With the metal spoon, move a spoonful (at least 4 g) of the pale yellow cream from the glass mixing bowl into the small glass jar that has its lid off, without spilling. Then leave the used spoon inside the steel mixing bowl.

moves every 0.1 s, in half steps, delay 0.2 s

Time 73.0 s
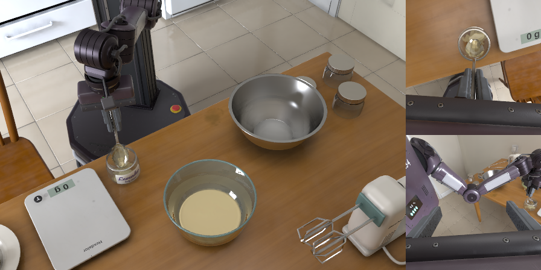C549 R374616503595530490487509401110e287636574 L447690418500600498402500481007e456667503

hold
hold
hold
hold
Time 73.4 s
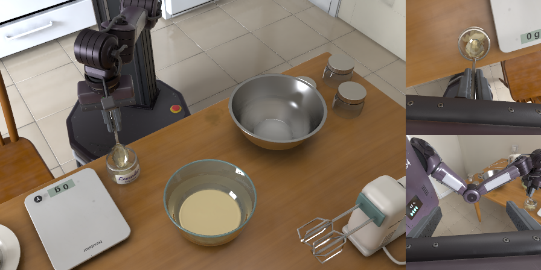C549 R374616503595530490487509401110e287636574 L447690418500600498402500481007e456667503

hold
hold
hold
hold
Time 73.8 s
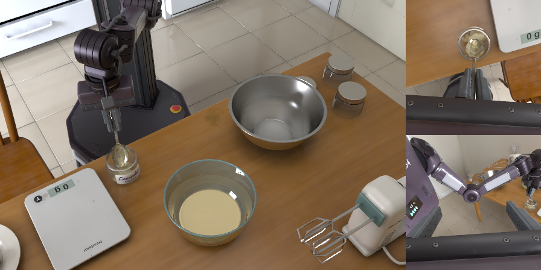C549 R374616503595530490487509401110e287636574 L447690418500600498402500481007e456667503

hold
hold
hold
hold
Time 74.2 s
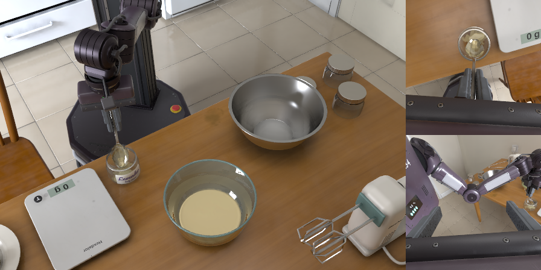C549 R374616503595530490487509401110e287636574 L447690418500600498402500481007e456667503

hold
hold
hold
hold
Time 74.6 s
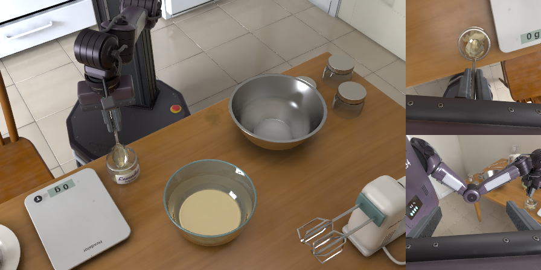C549 R374616503595530490487509401110e287636574 L447690418500600498402500481007e456667503

hold
hold
hold
hold
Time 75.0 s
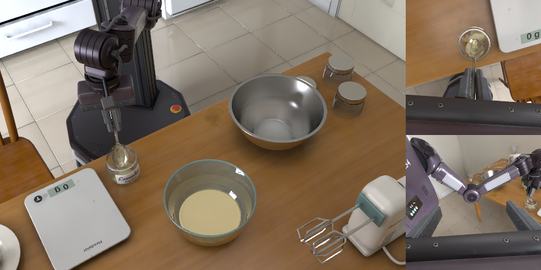C549 R374616503595530490487509401110e287636574 L447690418500600498402500481007e456667503

hold
hold
hold
hold
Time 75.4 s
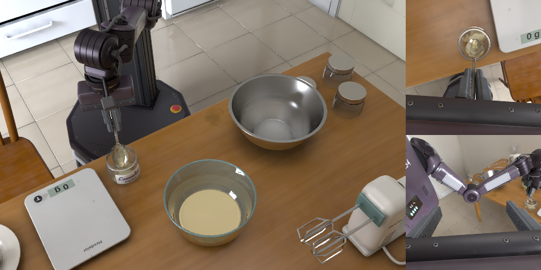C549 R374616503595530490487509401110e287636574 L447690418500600498402500481007e456667503

hold
hold
hold
hold
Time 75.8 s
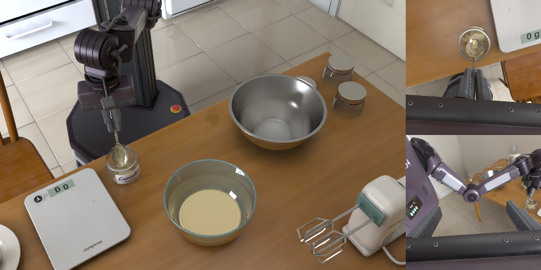C549 R374616503595530490487509401110e287636574 L447690418500600498402500481007e456667503

hold
L501498510488502497500
L500498518475500494500
L499500526459500492500
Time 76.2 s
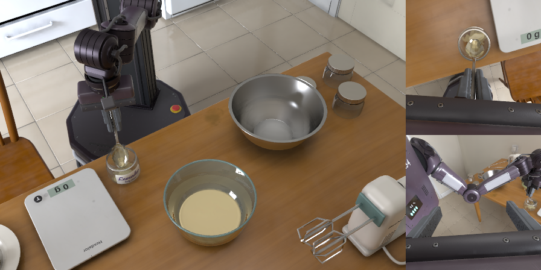C549 R374616503595530490487509401110e287636574 L447690418501600495402500482007e456668505

L499502528449500491500
L499506526449500491500
L498508520451500491500
L496510517455502492500
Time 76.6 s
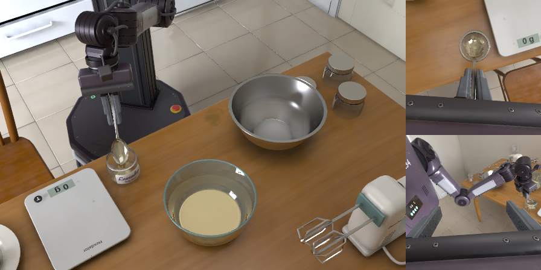C549 R374616504595530490487509401110e287636574 L446691425509589456402501481007e470678522

L497512512465502495500
L501510506474500497500
L498506502476500496500
L496506502476502496500
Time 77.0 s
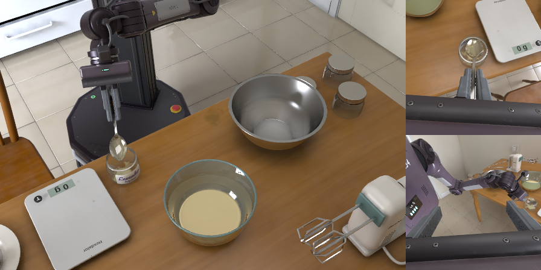C549 R375616504595530490487509401110e287635574 L445693427512576437402500481007e500671524

L498508504478502496500
L501506506480500496500
L502508504481500496500
L500508504484500498500e507436447
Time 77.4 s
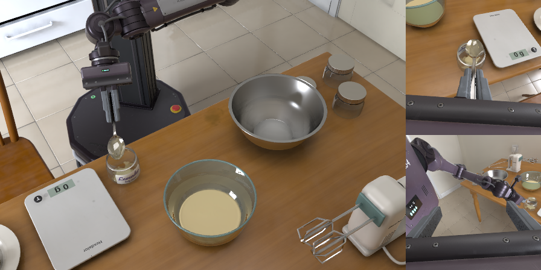C549 R375616503595530490487509401110e287635574 L444694427514562423402500482007e516652511

L501508506484500498500e493446448
L501508506483500496500
L504506502483500496500
L504504502481500496500e453454436
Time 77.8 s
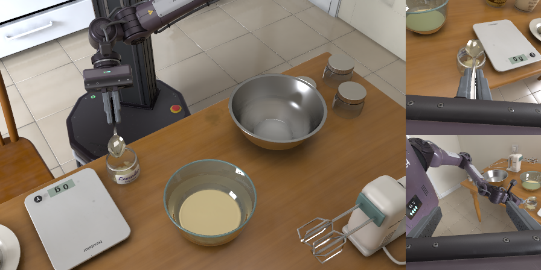C549 R375616504595530490487509401110e287635574 L444696427515553416402499482007e516637499

L504502502483500496500
L504500502490500497500
hold
hold
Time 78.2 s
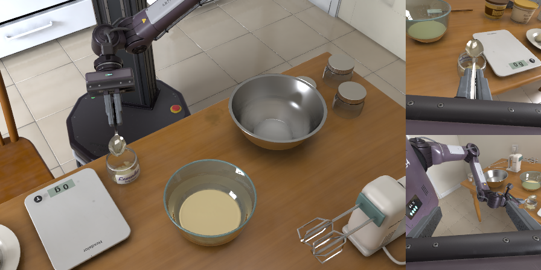C549 R374616503595530490487509401110e287635574 L445696427516542411402500482007e507628488

hold
hold
hold
hold
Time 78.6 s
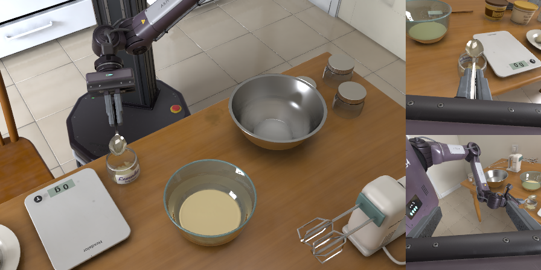C549 R375616504595530490487509401110e287635574 L445696427516542411402500482007e507628488

L498498504
hold
hold
hold
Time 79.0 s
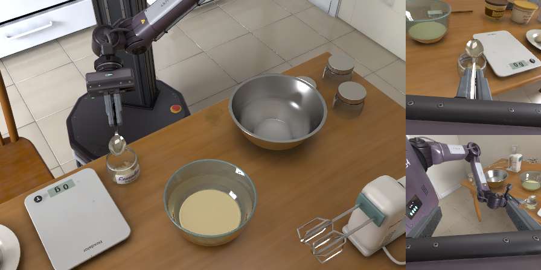C549 R374616503595530490487509401110e287635574 L445696427516542411402500482007e507628487

hold
L510488497498500500500
L519480490496500498500
L530478481496500498500
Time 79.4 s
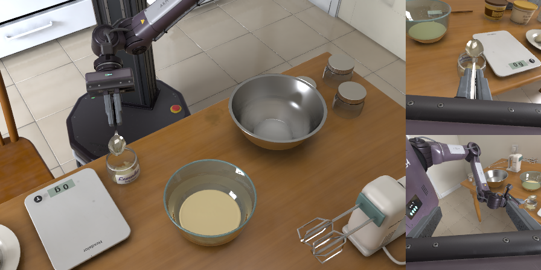C549 R374616503595530490487509401110e287635574 L445696427516542411402500482007e508628488

L540480476496500500500
L547482471496500500500
L553484465
L562484458
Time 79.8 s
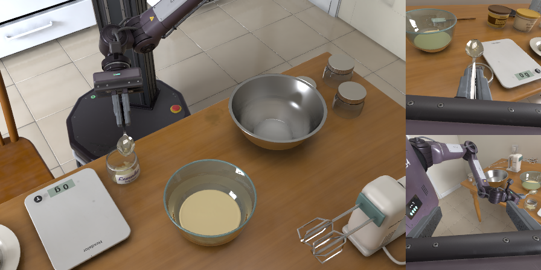C549 R375616503595530490487509401110e287635574 L453691421517539410402500482007e515626493

L570484455
L573484450
L575484448502500500500
L575486448504500500500
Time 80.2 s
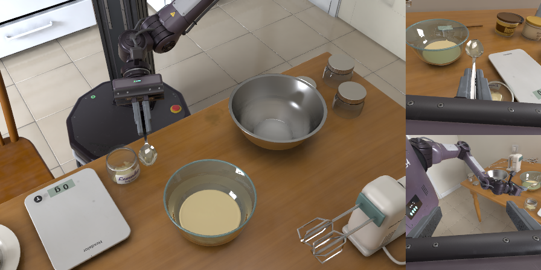C549 R375616503595530490487509401110e287635574 L468688410517539409402500482007e525625503

L575486446506500501500
L575488446510500503500
L573490448514500503500
L566496451524500504500
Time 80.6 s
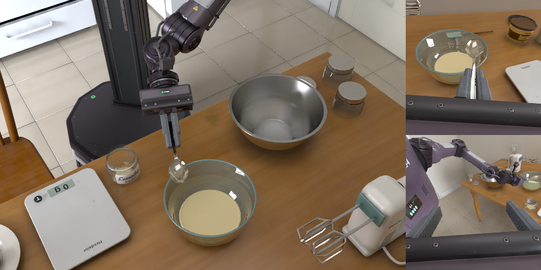C549 R375616503595530490487509401110e287635574 L487685396516545412402500482007e529622508

L554502458535500507500
L534508477541500508500
L513516493545500508500
L502528500551500507500
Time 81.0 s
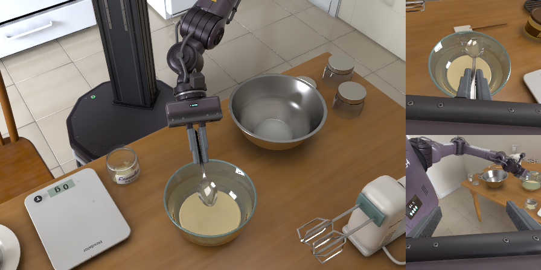C549 R375616503595531490487509401110e287635574 L497687388513568428402499482007e527620504

L500538500555500509500
L500538500549500509500
L500536500539500506500e413490430
L502532498530500503500e403486435
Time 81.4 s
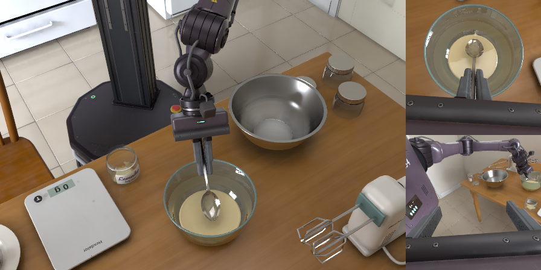C549 R375616503595531490487509401110e287635574 L497694387508589455402499482007e513621490

L505522491
L507522487
L509518487494498499500
L507510487488500497500
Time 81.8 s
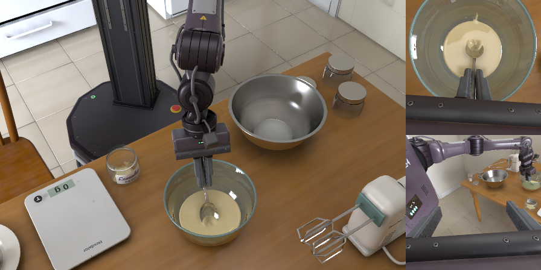C549 R375616503595530490487509401110e287635574 L498701385506594467402500482007e499620481

L507498491478500496500
L503484494467500495500
L501476494463500494500
L499472494461500494500
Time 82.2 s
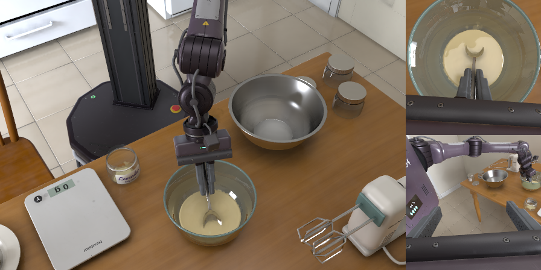C549 R375616503595530490487509401110e287635574 L499701382509588453402500482007e509622487

L499474494461500494500
L500474496459500492500
L500466500451500491500
L499458506443500490500
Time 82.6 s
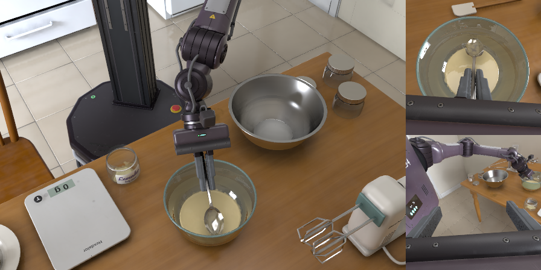C549 R375616503595530490487509401110e287635574 L499695380514569429402500481007e520623496

L498464516455500492500
L496478524480500496500
L496486520500500500500
L496490519512500503500
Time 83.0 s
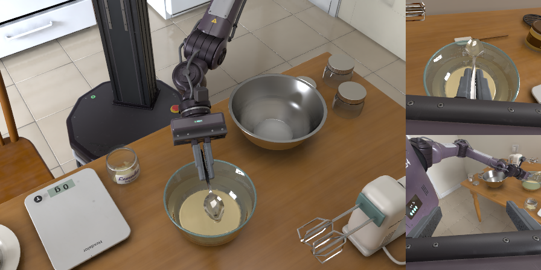C549 R375616504595530490487509401110e287635574 L498689383517544412402500481007e526623504

L495490515514502503500
L497492512514500503500
L499494508510500501500
hold
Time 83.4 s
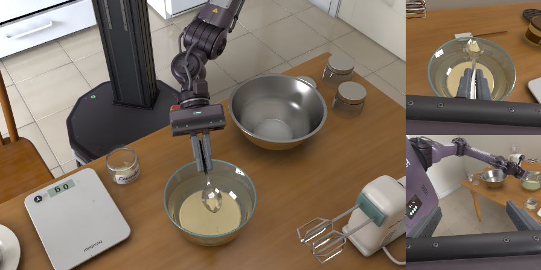C549 R375616503595530490487509401110e287635574 L498687386516553417402500481007e528621505

L500498500500500500500
hold
hold
hold
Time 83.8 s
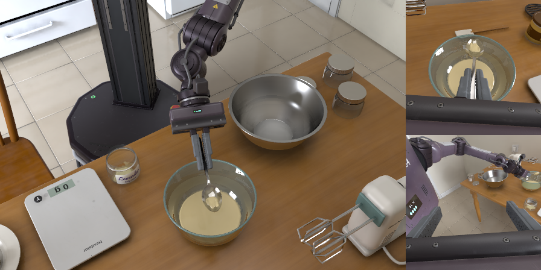C549 R375616503595530490487509401110e287635574 L498687387516555418402500481007e528620505

hold
L498496502
hold
hold
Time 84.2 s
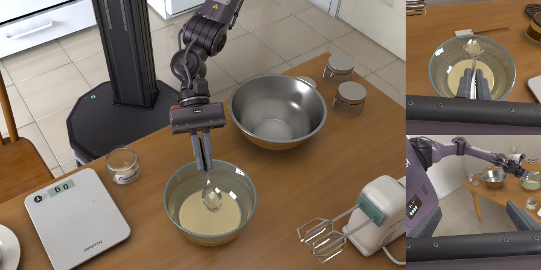C549 R375616503595530490487509401110e287635574 L498687387516555418402500482007e528620505

hold
hold
hold
hold
